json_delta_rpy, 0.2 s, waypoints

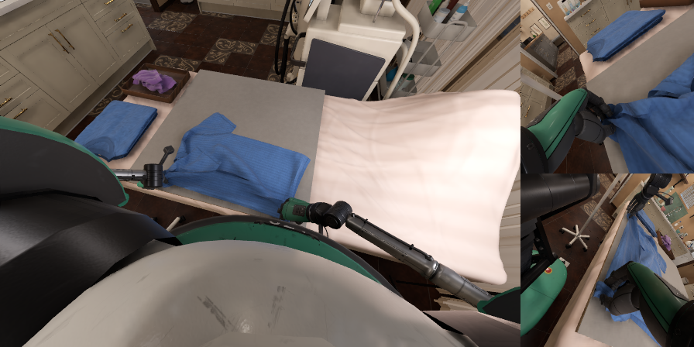R 240 -47 806, 10 0 -100, 4 100 0, 5, tips 16 40 123, 21 60 126, 4 60 125, -12 57 122, -28 59 109. L 258 492 806, 14 0 -99, -8 -100 -1, 10, tips 15 -34 125, 21 -59 125, 4 -59 125, -13 -59 121, -28 -61 109. Base. Head 15 62. Camera 64 17 1462, 45 12 -89, 26 -97 0

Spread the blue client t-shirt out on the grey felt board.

{"right": {"position": {"x": 0.2, "y": -8.2, "z": -1.3}, "grip": 0.20, "thumb": {"thumb_x": -2.0, "thumb_y": -12.0, "thumb_z": 2.0}, "index": {"index_x": 0.0, "index_y": 4.0, "index_z": 0.0}, "middle": {"middle_x": 0.0, "middle_y": 4.0, "middle_z": 1.0}, "ring": {"ring_x": 0.0, "ring_y": 7.0, "ring_z": 0.0}, "little": {"little_x": 0.0, "little_y": 7.0, "little_z": 0.0}}, "left": {"position": {"x": -0.4, "y": 9.3, "z": -0.3}, "rotation": {"roll": 0.1, "pitch": 0.0, "yaw": 0.0}, "grip": 0.19, "thumb": {"thumb_x": 0.0, "thumb_y": 5.0, "thumb_z": 0.0}, "index": {"index_x": 0.0, "index_y": -3.6, "index_z": 0.1}, "middle": {"middle_x": 0.0, "middle_y": -4.0, "middle_z": 0.0}, "ring": {"ring_x": 0.0, "ring_y": -4.0, "ring_z": 0.0}, "little": {"little_x": 0.0, "little_y": -4.0, "little_z": 0.0}}, "base": {"forward": 0.2, "left": 0.0, "turn_left": 0.0}, "head": {"pan": 0.0, "tilt": -0.1}}
